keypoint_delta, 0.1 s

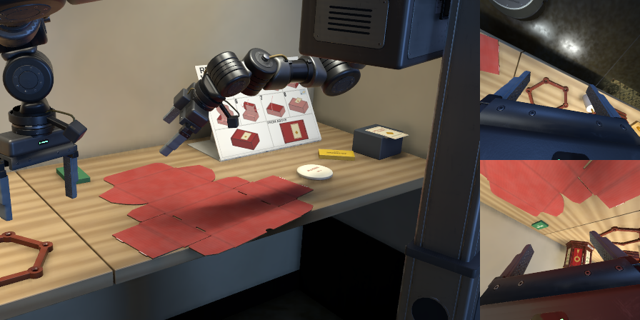R -150 390 1261, -65 72 24, 5 36 -93, 110. L -314 392 870, 0 100 0, -62 0 -78, 110. Base. Camera 590, 1 33 94, 100 -4 0

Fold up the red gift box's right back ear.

R502516532443481441533512480 L500500500 B500500500
